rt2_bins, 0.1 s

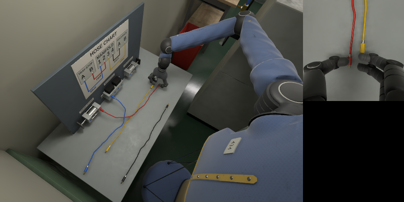R 574 -505 29, 0 1 -100, 100 -2 0, 21, tips 0 -22 159, 15 21 160, -15 21 160. Base. Camera 383 208 1011, 13 -49 -86, -86 -49 15

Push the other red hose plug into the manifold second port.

0 128 129 128 128 128 128 220 128 128 128 128 128 128 128 128 128 128 128 128
